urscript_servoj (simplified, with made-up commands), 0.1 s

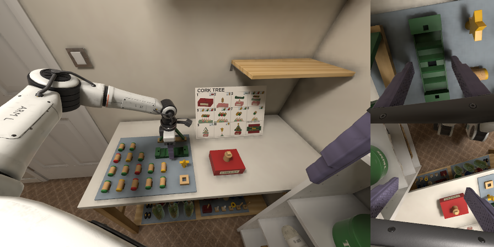R joints 136 51 -95 118 -50 102 -109, 310 -200 384, 0 0 -100, 0 100 0, 128. L joints 96 38 -120 89 -84 64 -17, 498 233 40, 0 1 -100, -91 -41 0, 72. Torso joints 371. Base. Head 20 41. Camera 149 29 569, 71 26 -66, 35 -94 0
right: servoj([2.3690, 0.8868, -1.6654, 2.0646, -0.8708, 1.7862, -1.9094])
right: rq_move(0)
left: servoj([1.6697, 0.6647, -2.0996, 1.5486, -1.4723, 1.1140, -0.3043])
left: rq_move(111)
set_torso([0.371])
set_base([0.000, 0.000, 0.0000])
set_head([0.3537, 0.7142])

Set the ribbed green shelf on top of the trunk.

left: servoj([1.6366, 0.6558, -2.1054, 1.5311, -1.4911, 1.0841, -0.3026])
set_base([0.000, 0.000, -0.0002])
